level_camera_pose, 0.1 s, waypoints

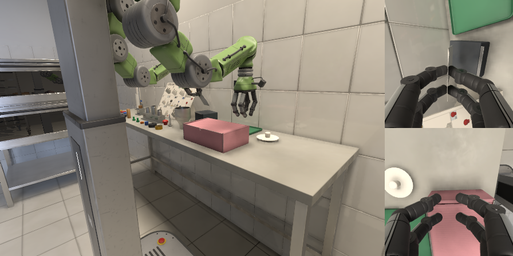R 213 160 815, 0 100 0, -77 0 -63, 22, tips 18 -19 147, 18 19 146, -18 19 147, -18 -19 147. L 30 116 1287, 61 73 30, -65 68 -33, 0, tips 18 3 145, 18 -8 146, -18 -8 145, -18 4 145. Base. Camera 315, -1 26 97, 100 4 0
R553540454500600500423500437022t500500500i500500500m500500500r500500500 L508529572561573530435568467000t500500500i500500500m500500500r500500500 B500500500

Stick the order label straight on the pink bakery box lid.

R553540454500600500423500437023m500501500r500500501 L511529566t500495498i500513494m500511495r500493497 B500501500
